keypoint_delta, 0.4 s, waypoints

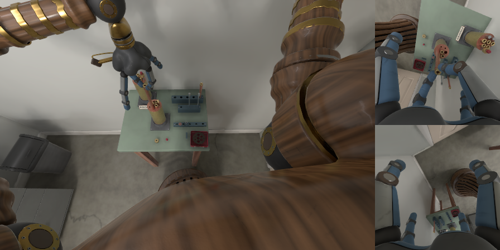R 668 402 283, 0 100 0, -93 0 -37, 195, tips 0 -110 179, 109 0 179, 0 109 179, -109 0 179. L -178 456 396, 4 100 -2, -89 4 46, 10, tips 0 15 178, 116 0 177, 0 -15 178, -122 0 175. Base. Camera 830, 0 91 43, 100 0 0

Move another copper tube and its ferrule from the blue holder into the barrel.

R500500500499500500499499500 L494594490513499502495499512t500484490i501500500m501524485r500500500 B500500500
